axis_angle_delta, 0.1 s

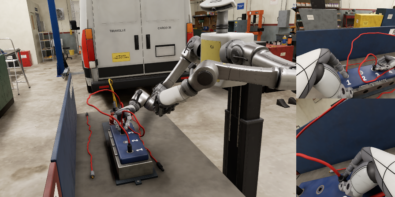R 661 162 124, 13 85 -50, 98 -17 -4, 3, tips 16 38 134, 17 64 135, 7 49 67, -11 47 60. L 529 398 273, 0 -58 -81, -100 0 0, 14, tips 15 -29 134, 16 -72 135, 7 -47 80, -11 -43 71. Base. Camera 804 1258 604, -23 -93 -29, -96 26 -5

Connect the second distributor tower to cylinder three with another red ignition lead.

right position: 0.2 0.1 -1.1; rotation: -0.63 0.76 -0.17 0.6; gripper: 0.0; thumb: 0.5 3.8 -2.0; index: 0.8 -3.8 -2.1; middle: 0.0 0.0 0.0; ring: 0.0 0.0 -0.1
left position: 0.2 0.1 -0.1; rotation: -0.27 0.96 0.06 0.1; gripper: 1.4; thumb: 0.0 0.0 0.0; index: 0.0 0.0 0.1; middle: 0.0 -0.1 0.0; ring: 0.0 0.0 0.0
base: 0.0 0.0 0.0
